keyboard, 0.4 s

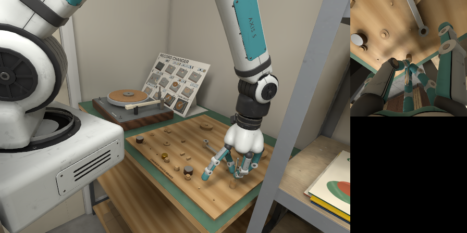R 204 368 467, 0 100 0, 61 0 -79, 2, tips 0 -9 146, 94 -31 143, 5 7 146, -6 8 147, -94 -31 143. Base. Camera 436, 3 41 91, 100 -8 0

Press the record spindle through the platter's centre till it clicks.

> a10 r51 w13 x2 index -3 1 1 little 2 1 1
